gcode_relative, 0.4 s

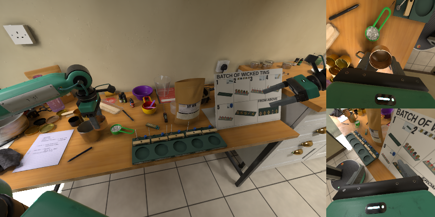R 697 -263 233, 3 77 -64, 100 -4 0, 100. L 434 427 133, 0 0 -100, -87 -49 0, 60. Base. Head 18 38. Camera 136 27 522, 75 24 -62, 31 -95 0

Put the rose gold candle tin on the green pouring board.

T2 G91 G1 X-12.9 Y-89.5 Z1.1 A0.0 B0.0 C0.0 S56.5
